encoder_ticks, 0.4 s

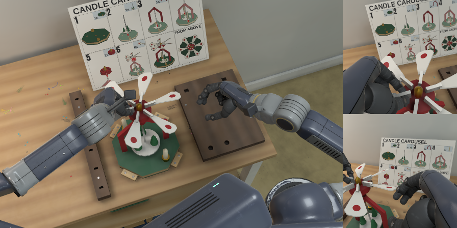R joints 88 82 -85 126 87 -39 49, 430 -163 266, 10 67 -74, 99 0 14, 29, tips 15 25 124, 24 69 125, 6 69 125, -10 40 66, -21 39 59. L joints 39 103 -93 106 72 -54 95, 511 32 237, -2 -47 -88, -99 -12 9, 0, tips 16 -38 125, 16 -55 126, 7 -44 67, -10 -42 60, -22 -41 54. Torso joints 642. Base. Camera -37 88 1307, 42 -14 -90, -32 -95 -1
3045,2984,1081,3479,3041,1606,2610,29,15,25,124,24,69,125,6,69,125,-10,40,66,-21,39,59,2491,3222,995,3250,2871,1434,3124,0,16,-38,125,16,-55,126,7,-44,67,-10,-42,60,-22,-41,54,642,0,0,2048

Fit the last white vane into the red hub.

3045,2984,1081,3479,3041,1606,2609,30,15,25,124,24,69,125,6,69,125,-10,40,66,-21,38,58,2492,3214,984,3262,2837,1439,3145,0,16,-43,123,17,-49,124,7,-44,66,-10,-42,60,-21,-41,54,642,0,0,2048
